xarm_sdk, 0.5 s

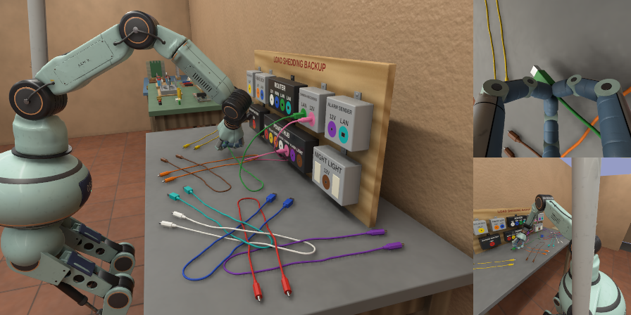R 544 29 33, -1 67 -74, 2 -74 -67, 3, tips 0 -8 131, 9 4 133, -10 4 133. Base. Camera 302 -1107 424, 22 91 -35, 97 -25 -4
arm.set_servo_cartesian([543.9, 29.2, 33.3, -138.1, -0.4, 1.2])
arm.set_gripper_position(16)
arm.move_thumb(0.0, -8.3, 130.8)
arm.move_index(8.7, 3.6, 132.8)
arm.move_middle(-9.7, 3.9, 132.6)
base.move(0.0, 0.0, 0.0)

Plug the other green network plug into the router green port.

arm.set_servo_cartesian([544.2, 29.0, 33.2, -138.0, -0.3, 1.2])
arm.set_gripper_position(0)
arm.move_thumb(0.0, -8.0, 130.7)
arm.move_index(3.3, 2.2, 129.3)
arm.move_middle(-3.7, 1.9, 129.5)
base.move(0.1, 0.0, 0.0)
